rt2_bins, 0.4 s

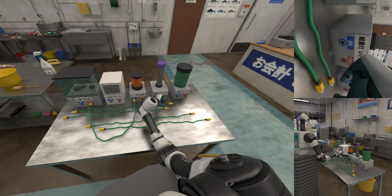R 524 -396 68, -20 -75 -63, 96 -26 0, 15, tips 15 26 125, 15 67 125, 7 44 74, -10 40 66, -22 40 59. Base. Head -24 42. Camera 83 -38 659, 66 -30 -69, -41 -91 1

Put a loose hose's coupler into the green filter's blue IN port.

0 128 128 128 128 128 128 215 128 128 128 128 128 128 128 128 128 128 128 128 128 128 128 117 81 135 128 128
